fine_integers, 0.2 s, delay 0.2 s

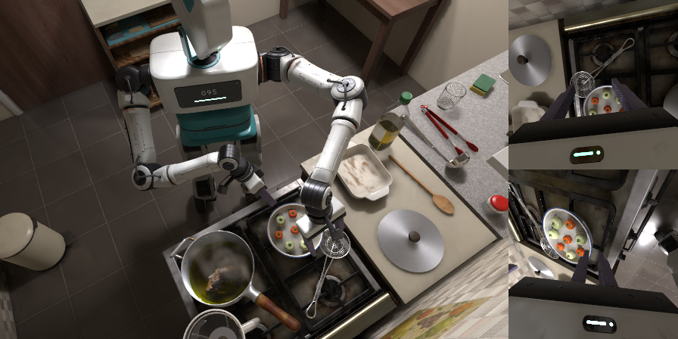R 423 151 968, 22 45 -86, -85 -34 -40, 21. L 617 284 1047, 21 23 -95, 40 -91 -13, 90. Base. Camera 846 41 1978, -48 7 -88, 16 99 -1
42305,15142,96826,-22123,13874,718,2084,61731,28401,104732,-28772,-5760,-3703,9022,0,0,0

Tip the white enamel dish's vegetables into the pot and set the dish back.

42579,16288,96497,-22038,14019,700,2084,61373,38431,102769,-26683,-9211,-5009,8572,0,0,2
